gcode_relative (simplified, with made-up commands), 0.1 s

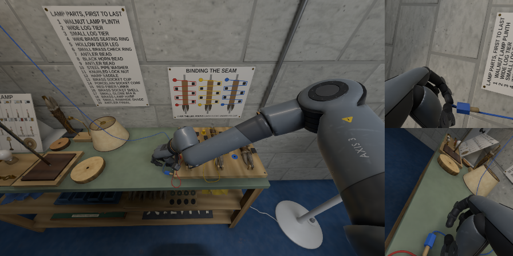R 471 123 780, 6 -1 -100, 30 95 1, 4, tips 17 32 107, 25 60 109, 6 44 75, -13 40 66. L 582 544 1400, 70 52 -49, -71 39 -59, 0, tips 17 -39 108, 24 -49 109, 6 -44 69, -13 -41 61. Base. Head 0 40. Camera 135 0 1278, 77 0 -64, 0 -100 0

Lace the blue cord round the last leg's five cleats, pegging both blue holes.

T1 G91 G1 X-0.9 Y1.2 Z-0.7 A0.0 B0.0 C3.0 S3.8
